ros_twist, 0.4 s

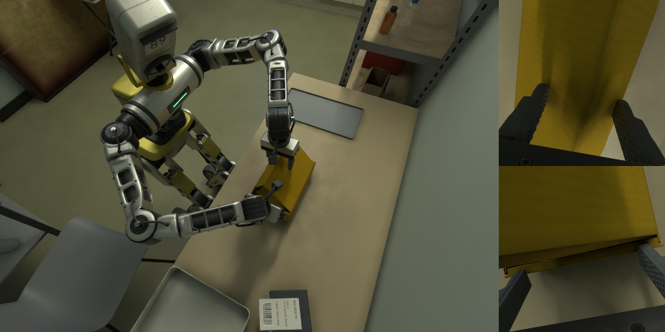R 519 -132 89, 0 42 -91, 100 1 0, 108. L 494 7 163, 9 0 -100, -100 -2 -9, 64. Base. Camera 654 -424 908, -28 42 -86, 87 49 -5

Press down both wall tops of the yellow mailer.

right_twist: {linear: {x: 0.002, y: -0.001, z: 0.000}, angular: {x: -0.01, y: 0.00, z: 0.00}}
right_gripper: {position: 0.108}
left_twist: {linear: {x: -0.003, y: -0.001, z: -0.075}, angular: {x: -0.01, y: -0.06, z: -0.01}}
left_gripper: {position: 0.077}
cmd_vel: {linear: {x: 0.000, y: 0.000}, angular: {z: 0.000}}
